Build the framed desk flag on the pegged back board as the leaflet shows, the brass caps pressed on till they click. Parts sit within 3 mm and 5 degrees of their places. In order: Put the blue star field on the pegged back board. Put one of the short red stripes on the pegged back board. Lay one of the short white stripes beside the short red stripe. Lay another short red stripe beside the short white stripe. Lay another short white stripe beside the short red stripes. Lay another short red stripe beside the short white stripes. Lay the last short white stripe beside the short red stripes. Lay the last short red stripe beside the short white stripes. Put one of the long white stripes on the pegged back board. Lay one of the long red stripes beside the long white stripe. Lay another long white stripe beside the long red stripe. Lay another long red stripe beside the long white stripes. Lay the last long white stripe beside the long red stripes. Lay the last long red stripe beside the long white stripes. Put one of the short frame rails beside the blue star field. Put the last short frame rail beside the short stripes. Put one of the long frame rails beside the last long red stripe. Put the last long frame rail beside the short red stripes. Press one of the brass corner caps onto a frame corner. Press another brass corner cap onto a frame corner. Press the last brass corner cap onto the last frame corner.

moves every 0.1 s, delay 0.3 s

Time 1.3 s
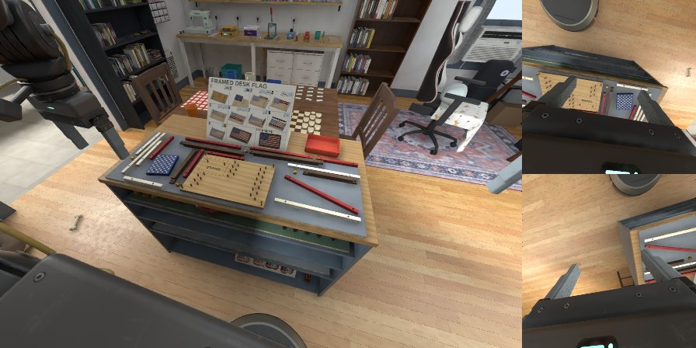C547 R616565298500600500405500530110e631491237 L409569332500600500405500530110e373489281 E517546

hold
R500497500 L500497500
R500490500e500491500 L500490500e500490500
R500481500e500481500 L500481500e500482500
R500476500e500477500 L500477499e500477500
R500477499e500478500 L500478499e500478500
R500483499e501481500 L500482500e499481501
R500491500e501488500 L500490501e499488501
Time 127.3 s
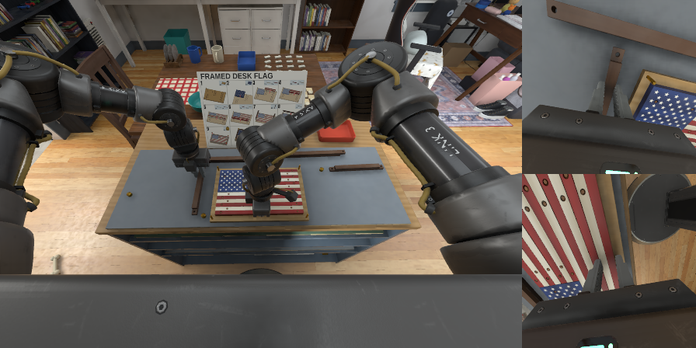C557 R500647312500600502502502400024e549547330 L441648348500600500600500503017e398543324 E500556

R549499523500499500500 L528496490
R549499523 L520500493
R549499522 L511503495
R549499522499500500500 L505502498
R549499523499499500500
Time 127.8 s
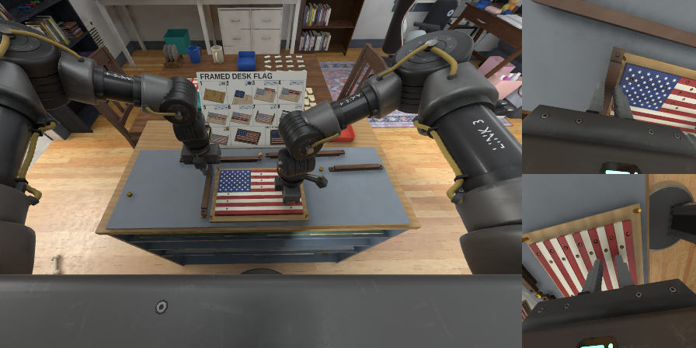C557 R522646323500600502503502400024e573544331 L453640343499600500600501502017e404538326 E500556

R549499523e541493485 L501500500
R550499523
R549498523500500499500
R548498523
R549499523500499500500e534506482
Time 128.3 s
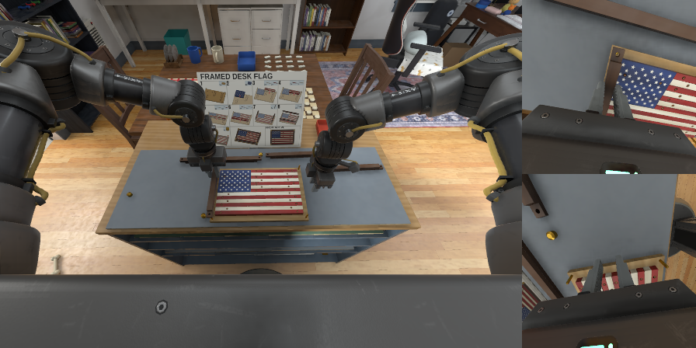C557 R548645335499600501504501400024e598542325 L457640342500600500600500502017e407539327 E500556

R550499522500499500500
R550500522
R549499523
R546498522
R543498521500499499500
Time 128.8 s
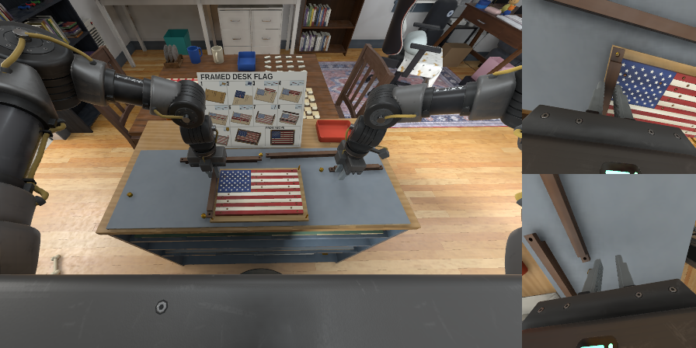C557 R571645346499600501505501400024e616543316 L457641342500600500600500502017e408540327 E500556

R538499517
R531499514500500500500e505507496
R522499510
R515499507
R509499504
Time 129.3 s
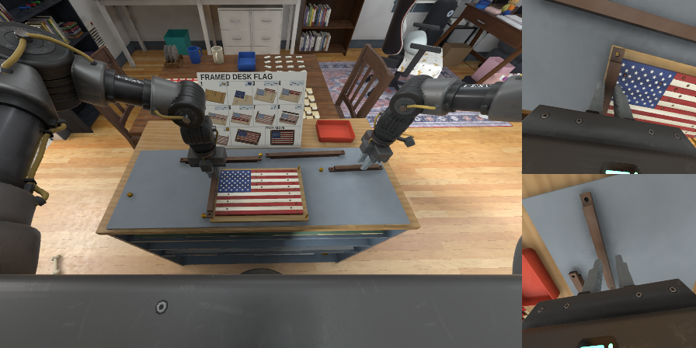C557 R597645358500600500506500400024e622543311 L457641342500600500600500502017e407540327 E500556

hold
R500500500
hold
hold
R500500500
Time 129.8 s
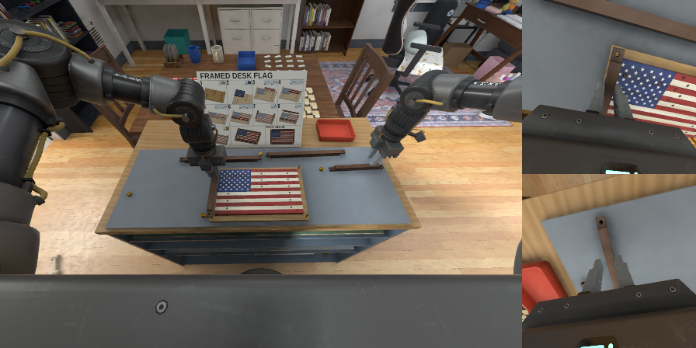C557 R605643361500600500506500400024e624544311 L457640342500600500600500502017e407539327 E500556

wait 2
R500506500 L500501500
R500511500 L499503500
R499514500 L499504500
R499514500 L500505500
R500512500 L500506500
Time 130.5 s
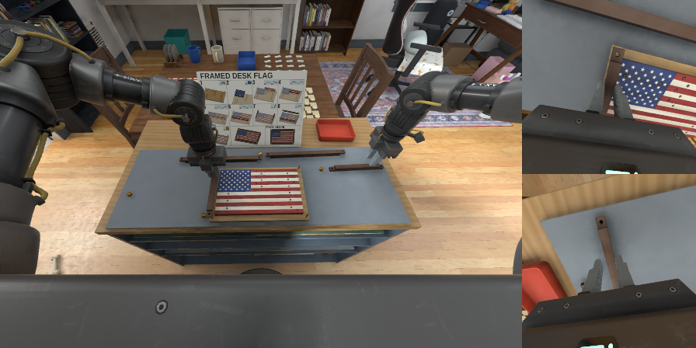C557 R605645361500600500506500400024e623544311 L457640342500600500600500502017e407539327 E500556

R501510500 L499507499
R500506500 L499505499
R500504499
hold
R500500500
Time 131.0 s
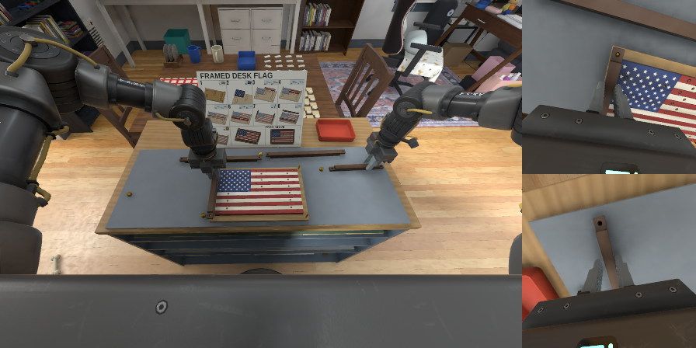C557 R605651361500600500506500400024e622549312 L457643342500600500600500503017e407541327 E500556

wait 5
L499500500
hold
L498500500
hold
hold
L498503500
L498506500
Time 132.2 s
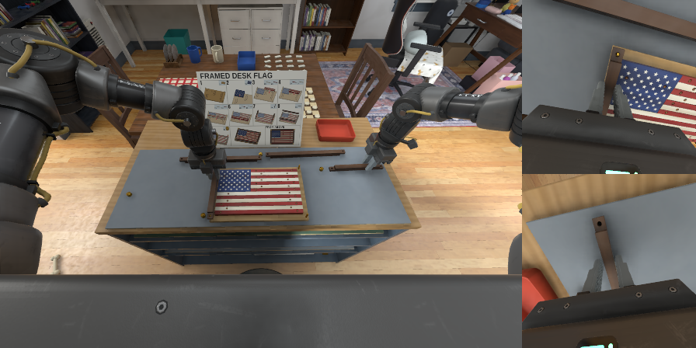C557 R604652361500600500506500400024e622550312 L456644342500600500600500502017e407542327 E500556

L498507500
L498507500
L498508500
L498508500
hold
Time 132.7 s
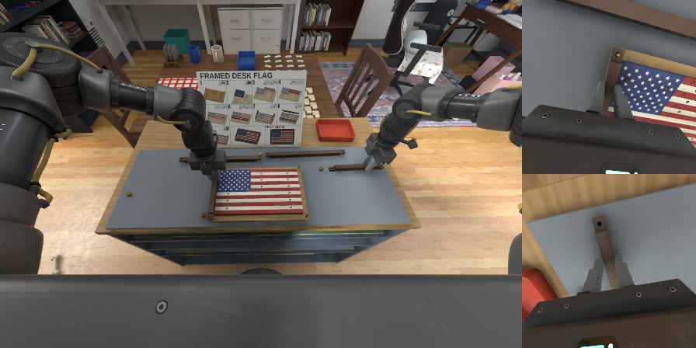C557 R604652361500600500506500400024e622550312 L456646342500600500600500502017e407543327 E500556

hold
L498501499
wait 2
R500500500500500500476 L498501500500500501510
L498501500500500501507
hold
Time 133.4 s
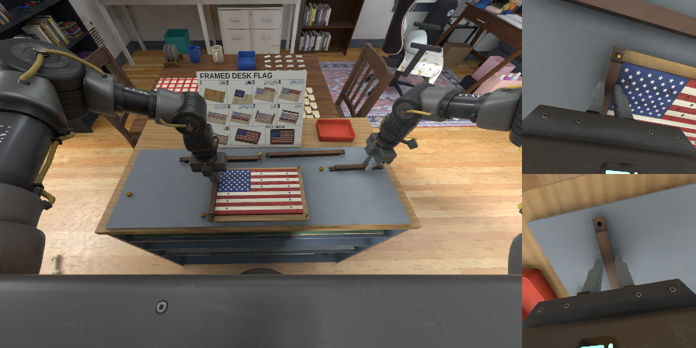C557 R604652361500600500506500400024e622550312 L456648342500600500600500502017e407545327 E500556

hold
hold
hold
R499495499 L501496500
R499488499 L501489500500499500500
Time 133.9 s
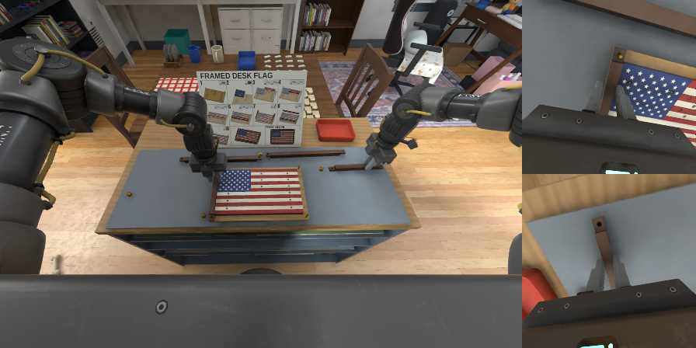C557 R605652361500600500506500400017e622550312 L456648342499600500600501502024e408545328 E500556

R494480499500497500500 L500486502500495500500
R487474496500491500500 L500490506500490500500
R479474494500486500500 L500494509500486500500
R474480493500483500500e494481503 L500496511500483499500
R471488492499482500500e492486505 L500497512500481500500
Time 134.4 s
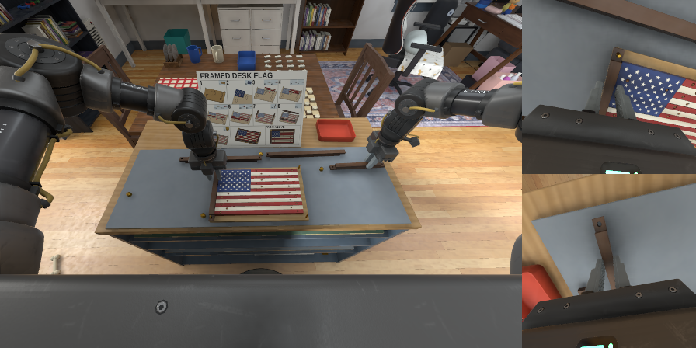C557 R604648361500600500507500400017e623547311 L456645343499600500600501505024e407543327 E500556

R470493492499481500500e491490506 L500497512500481500500
R471497492500481500500 L501498511500482500500
R471498492500481500500 L501498512500481500500
R471499492500482501500 L501499511500481500500
R471500491500482501500 L500499512501481500500
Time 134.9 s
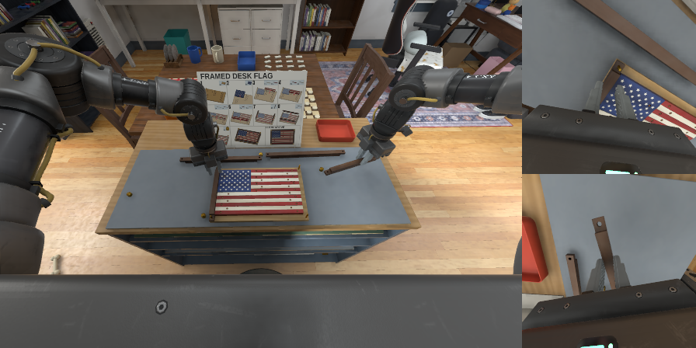C557 R591639357500600500536500407017e620539313 L457643348500600500594500535024e408544327 E500556

R471500491500482500500 L500500512501481500500e504501501
R471500492500481500500 L500500512500481500500
R470499492499481500500 L500500511500481500500
R471499492499482500500 L500500511500482500500
R470500491500481500500e480494510 L500500512500481500500
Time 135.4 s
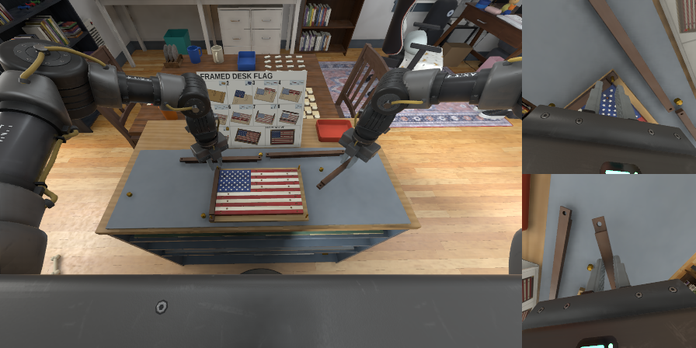C557 R576639353500600501565501424017e614538317 L457642354500600500576500565024e410545328 E500556

R471500492500481500500e479495510 L500500512500481500500
R471499492500481501500 L501500511500481500500
R471500492500481501500 L500500511501481500500
R471500492500481500500 L500500512501481500500
R471500492500482500500 L500500512500482500500
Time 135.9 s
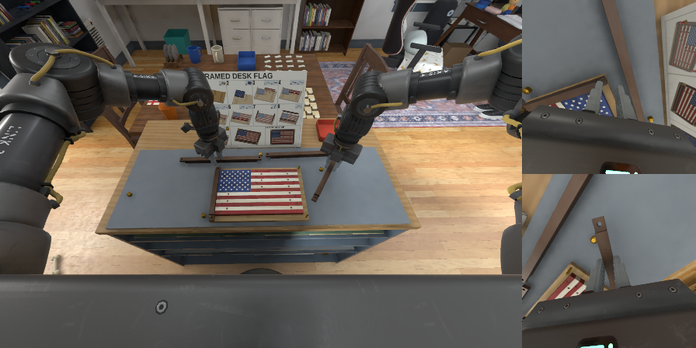C557 R560639349500600500587500450017e604536322 L457643361500600500550500587024e412547329 E500556

R472500492500483500500 L500501511500482500500
R474501492500484500500 L500501510500483500500
R478501493500485500500 L501501509500485500500
R481501494500488500500 L501501508500488500500
R486502496500491500500 L500501506500491501500
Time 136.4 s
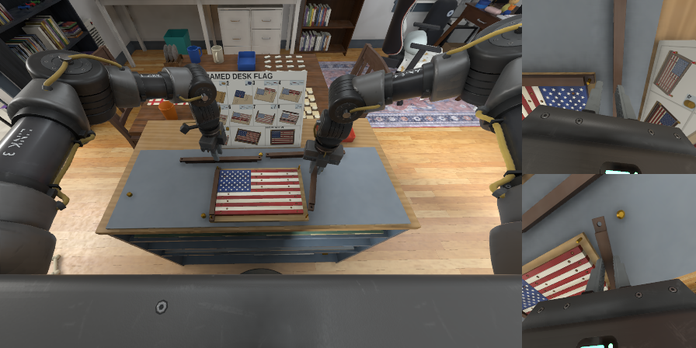C557 R545639345500600500598500482017e593536326 L457643367500600500518500598024e415550329 E500556

R492504498500495500500 L500501504500494501500
R496503499 L500501502501497500500
R499501499500499501500
hold
R500500500500500500500 L500500499500500500500
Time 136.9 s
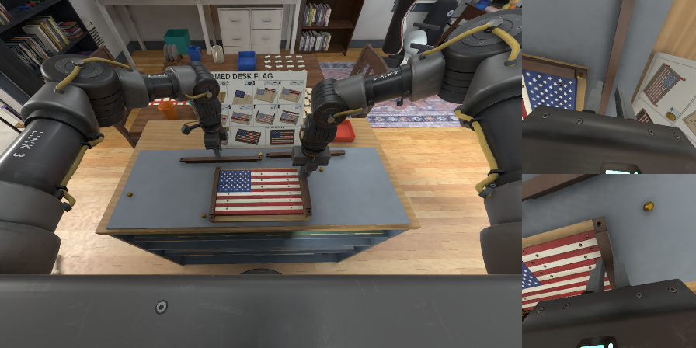C557 R537640342500600500600500501017e586537328 L457644370499600500498500600024e419552330 E500556

hold
L500500500
hold
hold
hold
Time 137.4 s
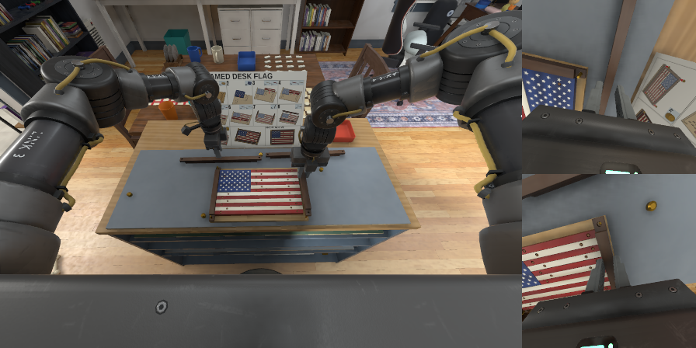C557 R536641342500600500600500502017e586537328 L457644370500600500497500600024e418552330 E500556

hold
R501501500 L500505500
R501503500e500498500 L500511500
R501504500 L500515500
R501505500 L500514500
R500507499 L500513499
R501507499 L500510500
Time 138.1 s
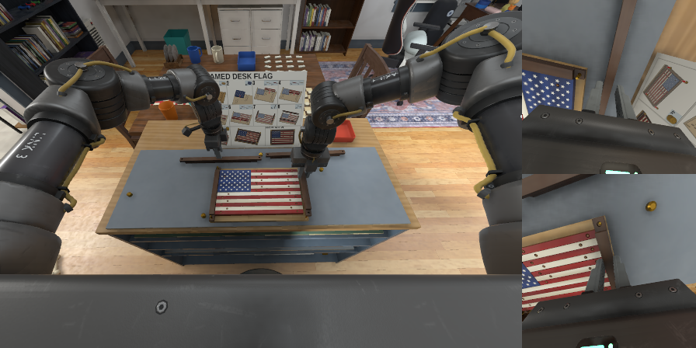C557 R537641342500600500600500502017e586537329 L457646371500600500497500600024e418554330 E500556

R501505500 L500506500
R501502500 L501503499
L501501499
hold
L500500500
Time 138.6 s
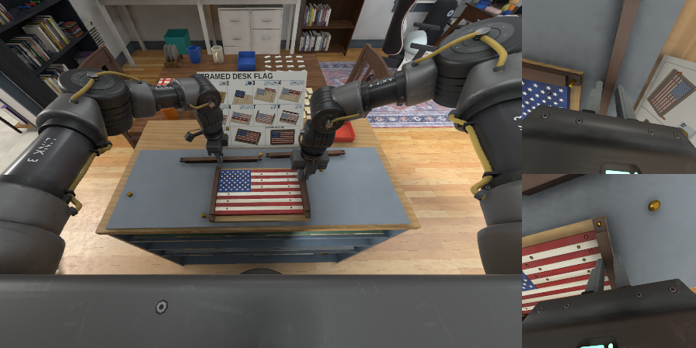C557 R537644342499600500600501502017e585539329 L457652371500600500497500600024e420558330 E500556

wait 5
L501499500
hold
hold
hold
R501503500
R501506500
R501507500
R501507500
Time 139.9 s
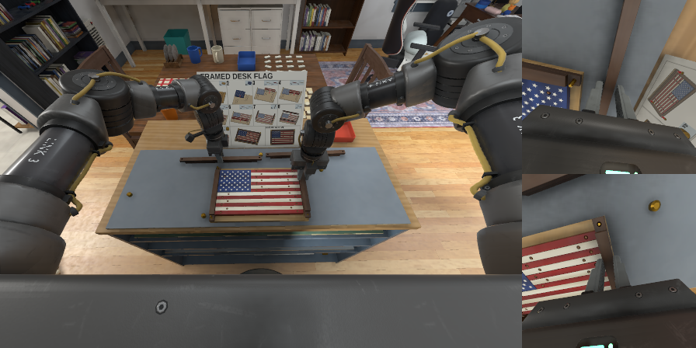C557 R537644342499600500600501502017e585539329 L457652371500600500497500600024e420558330 E500556

R501507500
R501507499
hold
hold
R501500500
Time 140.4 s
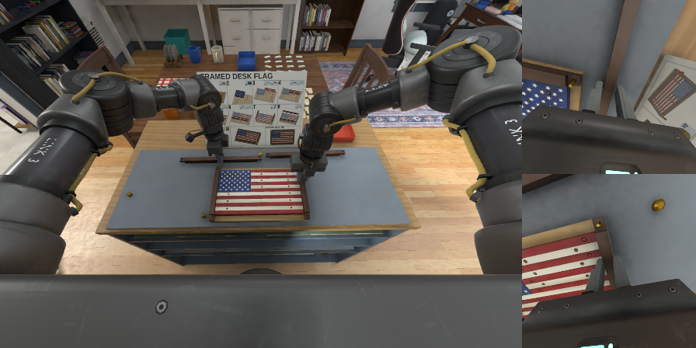C557 R537648342499600500600501502017e585542329 L457652371500600500497500600024e420558330 E500556

hold
hold
R501500500500500500510 L501500500500500500476
R501500500500500500507
hold
L500500500
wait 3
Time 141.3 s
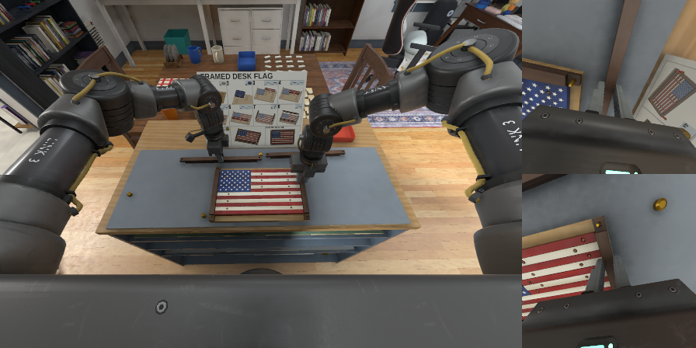C557 R537649342499600500600501502017e585543329 L457652371500600500497500600017e420558330 E500556

hold
R500496500 L500496500
R500489501500501500500 L500489499
R501487503500504500500 L503480495
R502489507500509500500 L508473487e494479501
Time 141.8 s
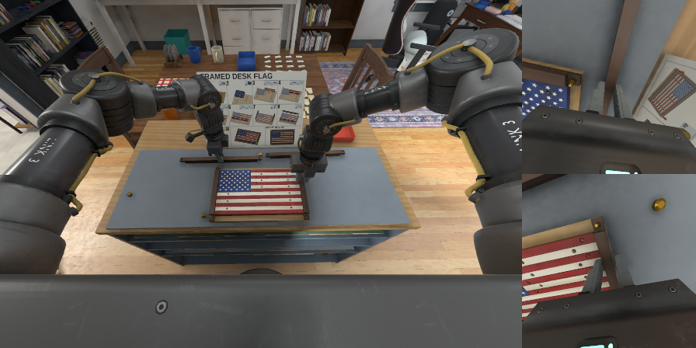C557 R537649342499600500600501502024e585543329 L457652371500600500497500600017e420558330 E500556

R502493511500514500500e502498499 L515472477e496472500
R503495513500517500500e499499500 L521477466499500500500e500475499
R504497514500518500500 L526486458498500500500e505480500
R503498515500519500500 L528493455e507486501
R503499515500519500500 L528499454498500500500
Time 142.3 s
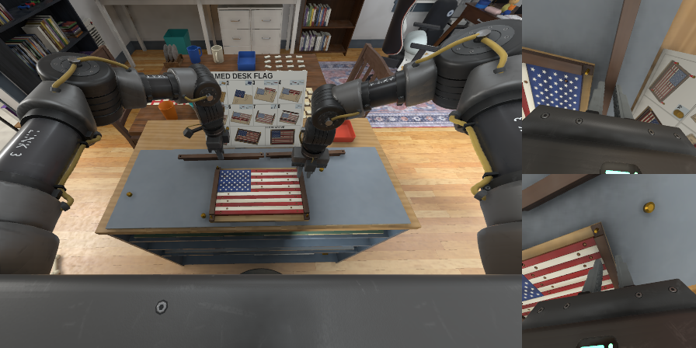C557 R538644345499600500600501490024e586539329 L461642366500600501497499600017e417549330 E500556

R503498515500518500500 L528499455498501500500
R503499515500518500500 L528501454497501500500e519503502
R504500515500518500500 L529500455e524494502
R505500515500519500500 L529500454498500500500e527493502
R504499514500519500500 L529498455e530497501
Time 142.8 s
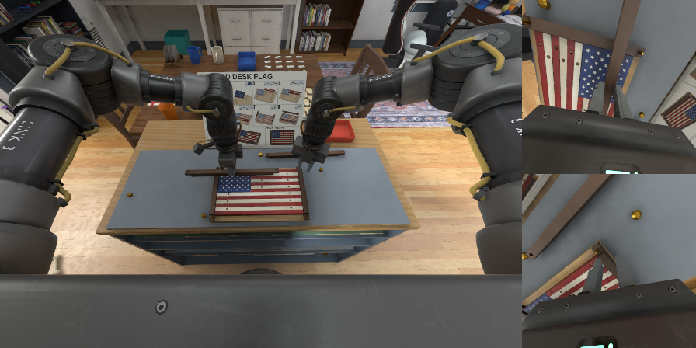C557 R539643353499600500591501458024e586541329 L474639343500600499497501600017e421545330 E500556

R503500515500519499500 L527500456498500500500e529502501
R503500515501518499500 L524500462
R503500515501518500500 L521501467
R504500515500518500500 L517502472
R504500515500518500500 L512503480
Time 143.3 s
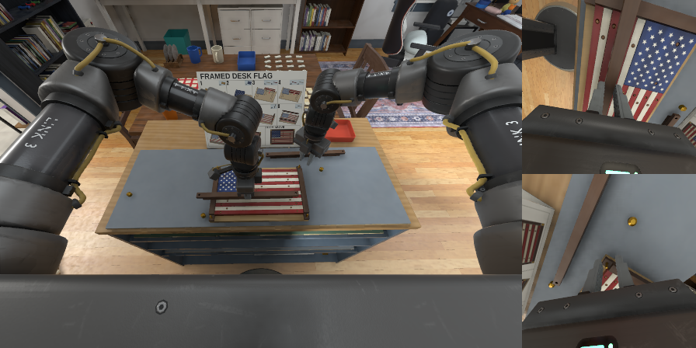C557 R541643361500600500571500430024e584543329 L489638320499600496497504600017e435543331 E500556

R504500515500518500500 L507504488
R503500515500518500500 L503504495499501499500
R503500515500519500500
R503501514500518499500 L500500500500500500500
R503501513500516499500
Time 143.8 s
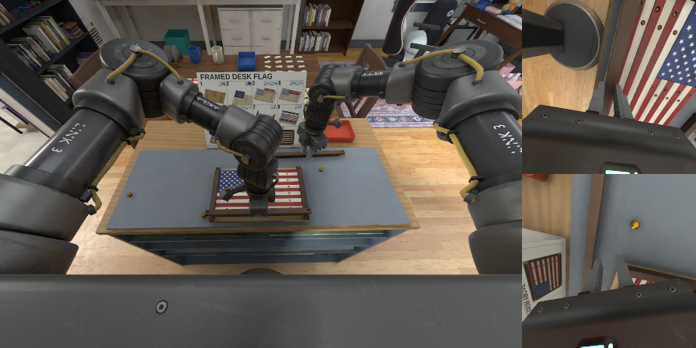C557 R543643368500600500547500412024e582547330 L497640308499600496497504600017e446546331 E500556

R503501511501514500500
R503501509501512500500
R502501507500509500500
R501501505500506500500
R500501503500503500500
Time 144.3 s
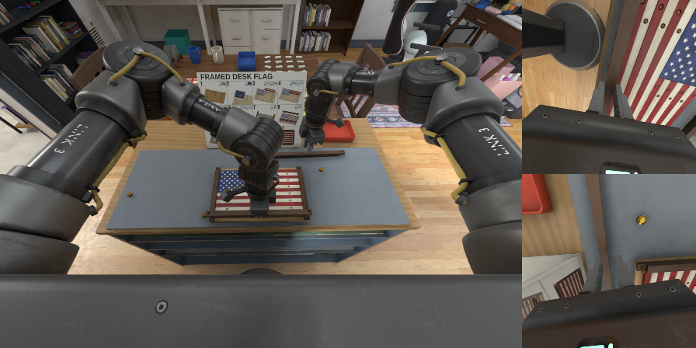C557 R545644376500600500515500401024e578550331 L498641307500600495498505600017e446547330 E500556

R500500501
hold
hold
hold
hold
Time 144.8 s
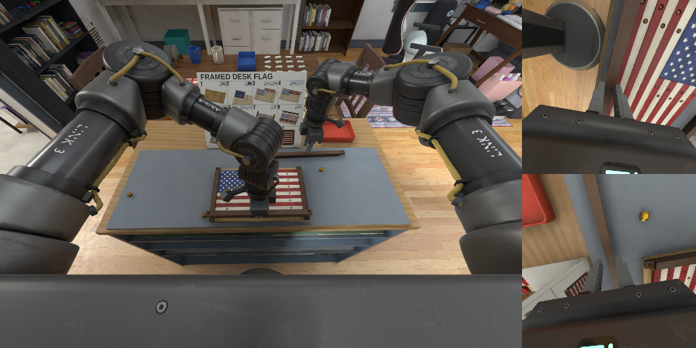C557 R545644378500600500505500400024e576551331 L498641307500600495498505600017e446547330 E500556

R500506500 L500503500
R500511500 L500506500
R500515500 L500508500
R500514500 L500508500
R500513500 L500507499
R500510500 L500505499
R500507499 L500504499
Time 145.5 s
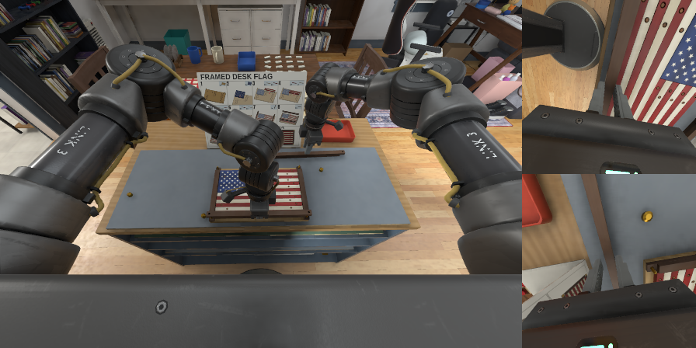C557 R545648378500600500505500400024e576554331 L498643307500600495498505600017e446549331 E500556

R499503500 L500503499501500500500
L500504499502500500500
L500504499502500500500
L500504499502500500500
L500504499502500500500
